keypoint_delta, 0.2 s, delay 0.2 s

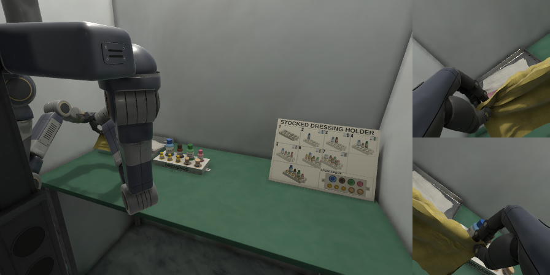R -287 357 894, 12 93 35, 30 -37 88, 0, tips 15 42 123, 24 53 126, 6 57 123, -10 43 56, -22 41 51. L -486 358 965, 12 93 36, -30 38 -88, 0, tips 17 -39 123, 24 -55 125, 6 -53 124, -10 -43 56, -22 -42 51. Base. Camera 541, 1 36 93, 100 -3 0

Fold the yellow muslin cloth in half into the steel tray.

R500500500499501495501497503t501508497i498492497m500498499r500500500l501500501 L500500499499500501499500501t500492497i499505498m499503498r500500500l500500500 B499589501
